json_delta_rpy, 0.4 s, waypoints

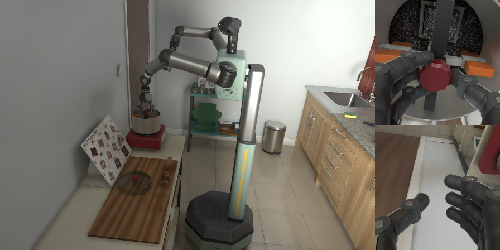R 555 -394 466, 27 9 -96, -28 96 1, 19, tips 0 -19 145, 23 17 147, 0 18 147, -23 17 146. L 607 4 244, 0 0 -100, 98 21 0, 31, tips 0 22 144, 23 -13 144, 0 -27 146, -23 -15 144. Base. Camera 55 1762 1016, 13 -90 -43, -99 -16 5

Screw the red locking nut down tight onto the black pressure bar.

{"right": {"position": {"x": -0.4, "y": -1.1, "z": -0.2}, "rotation": {"roll": -0.3, "pitch": -0.1, "yaw": -0.5}, "thumb": {"thumb_x": 0.0, "thumb_y": -0.2, "thumb_z": 0.0}, "index": {"index_x": 0.0, "index_y": -0.1, "index_z": 0.1}, "middle": {"middle_x": 0.0, "middle_y": 0.3, "middle_z": 0.1}, "ring": {"ring_x": 0.0, "ring_y": -0.1, "ring_z": -0.1}}, "left": {"position": {"x": -1.1, "y": -1.9, "z": 1.2}, "rotation": {"roll": 0.5, "pitch": -0.2, "yaw": -52.6}, "grip": 0.14, "thumb": {"thumb_x": 0.0, "thumb_y": -26.5, "thumb_z": -12.1}, "index": {"index_x": 0.0, "index_y": 6.6, "index_z": -2.2}, "middle": {"middle_x": 0.0, "middle_y": 22.2, "middle_z": -6.5}, "ring": {"ring_x": 0.0, "ring_y": 7.6, "ring_z": -2.5}}, "base": {"forward": 0.0, "left": -0.1, "turn_left": 0.0}}
